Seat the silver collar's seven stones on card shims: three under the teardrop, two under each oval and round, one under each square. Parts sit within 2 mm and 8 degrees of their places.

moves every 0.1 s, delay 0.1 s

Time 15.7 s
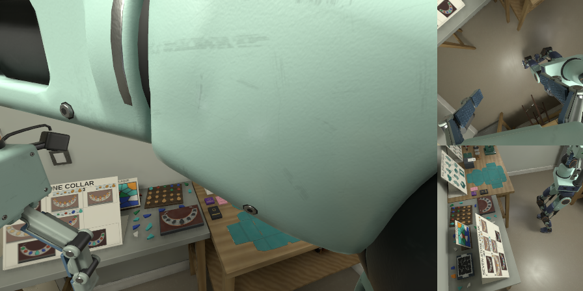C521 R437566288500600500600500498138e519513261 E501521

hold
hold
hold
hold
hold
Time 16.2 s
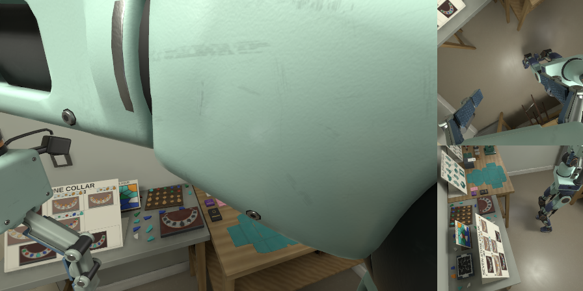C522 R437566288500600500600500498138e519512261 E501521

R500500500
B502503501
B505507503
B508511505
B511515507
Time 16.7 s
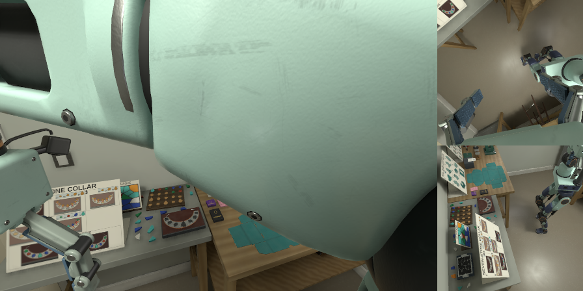C522 R437566288500600500600500498138e519512261 E501521

B514519508
B517523510
B519527512
B521529513
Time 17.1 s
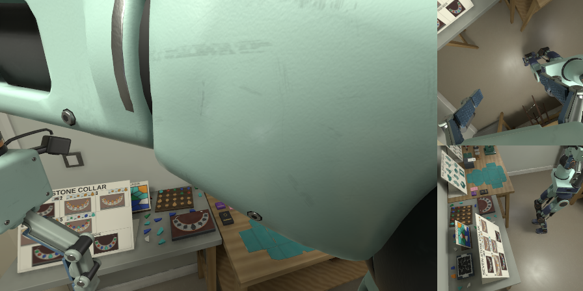C522 R437566288500600500600500498138e521512260 E501521

B523531514
B525534515
B525535515
B526537516
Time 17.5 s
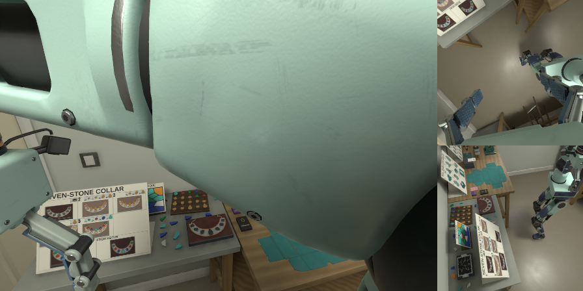C522 R437566288500600500600500498138e519512261 E501521

B526538516
B527538517
B527538517
B526536516
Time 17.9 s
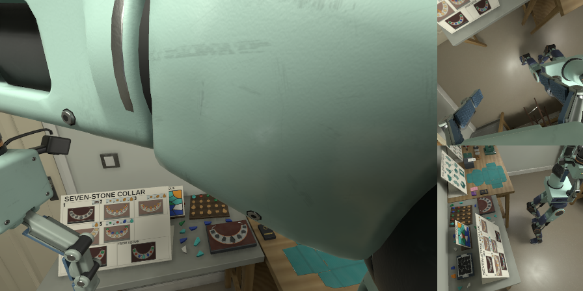C522 R437566288500600500600500498138e521512259 E501521

B526536515
B524533515
B523532514
B521529513
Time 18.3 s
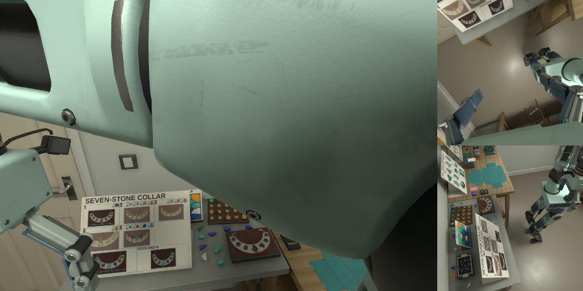C522 R437566288500600500600500498138e521512260 E501521

B519526512
B516523510
B514519508
B511515507
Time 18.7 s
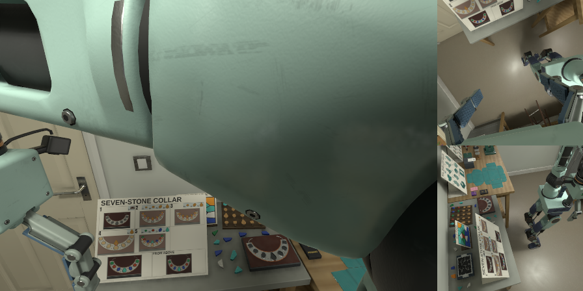C522 R437566288500600500600500498138e520512260 E501521

B508511505
B505508503
B503503501
B507502503
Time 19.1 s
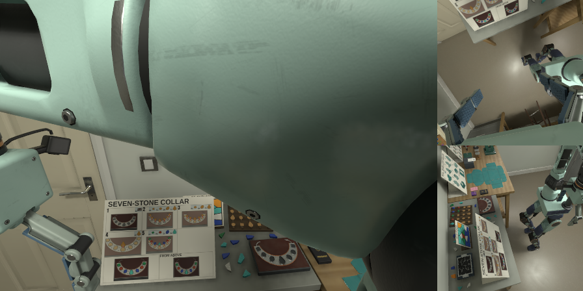C521 R437566288500600500600500498138e519512261 E501521

B518505507
B532509512
B544513517
B552515520
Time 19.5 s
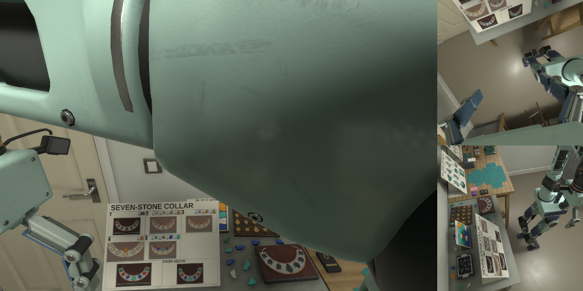C521 R437566288500600500600500498138e520512258 E501521

B557517522
B556517521
B551515520
B543512517
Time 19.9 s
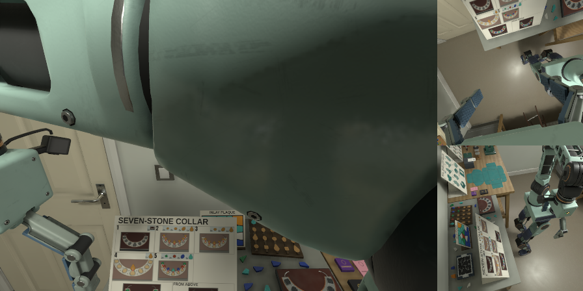C522 R437566288500600500600500497138e519512260 E501521

B533509513
B519506507
hold
hold
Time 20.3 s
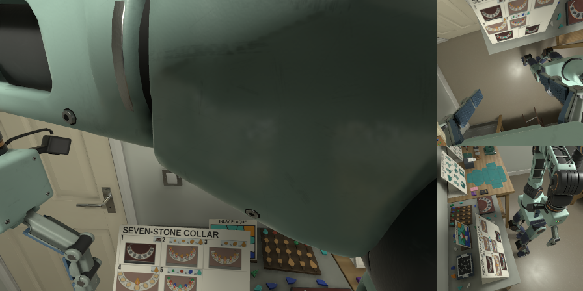C522 R437566288500600499600500498138e519512261 E501521

hold
hold
hold
hold
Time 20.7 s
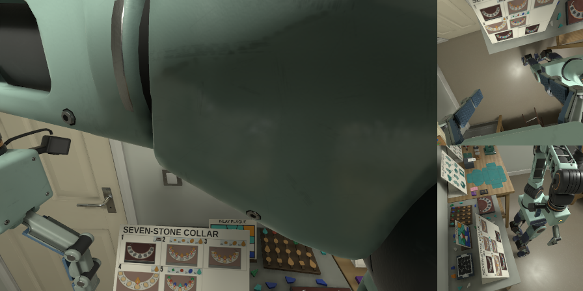C522 R437566288500600500600500498138e519512261 E501521

hold
E488509
E462528
E430551
E408567
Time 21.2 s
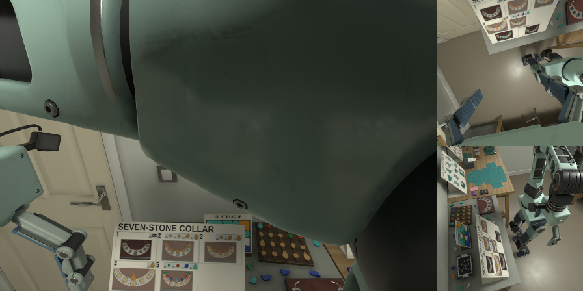C525 R431565283500600500600500506138e516511263 E496525

E404570
E421557
E452535
hold
